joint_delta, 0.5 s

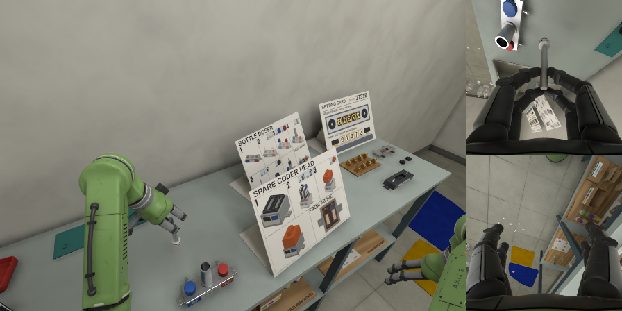R joints 40 -17 89 40 121 147 26, 402 -467 969, 0 0 -100, 57 82 0, 126, tips 18 -74 147, 18 74 147, -18 74 147, -18 -74 147. L joints 10 -29 96 67 83 -152 -63, 496 192 1095, 35 -25 -90, 60 80 1, 6, tips 19 11 147, 18 -12 147, -18 -5 145, -18 5 145. Torso joints 732. Base. Head 4 36. Camera 120 5 1595, 81 6 -59, 7 -100 0

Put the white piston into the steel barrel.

R499501499500500500501500i500500500m500500500r500500500 L340393485668489451677494t500486494i500521490m500516492r500485492 B500500500
